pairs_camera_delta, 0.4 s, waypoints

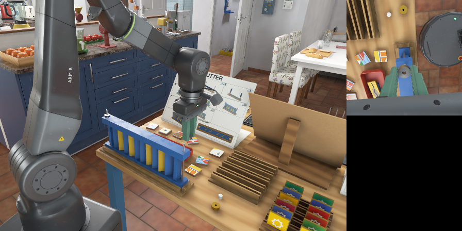R 48 59 787, -2 89 45, -61 34 -71, 21. Base. Camera 1429, 3 -89 -45

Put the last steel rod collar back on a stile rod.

position x=-12 y=-9 z=+6 rotation rx=+0.1 ry=-0.1 rz=+0.2 grip=-4 | base forward=+0 left=+0 turn_left=+0.0
